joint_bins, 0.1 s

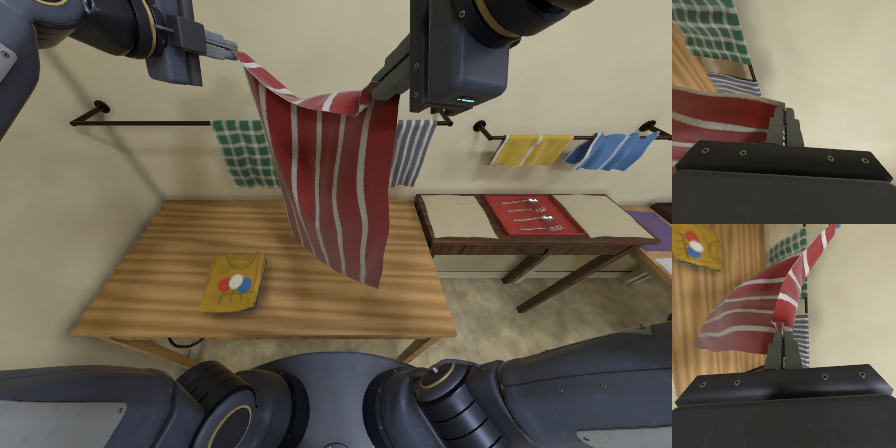R joints -126 -6 -53 70 -44 89 -46, 332 -54 1511, 70 34 -63, 66 4 75, 2. L joints -26 -3 -6 73 -2 48 71, 511 179 1508, 84 -42 -35, 31 -15 94, 2. Torso joints 586. Base. Head 0 49. Camera 50 0 1597, 66 0 -75, 0 -100 0

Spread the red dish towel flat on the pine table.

135 125 137 131 124 132 132 0 127 132 129 129 131 123 126 0 129 128 128 128 128 128
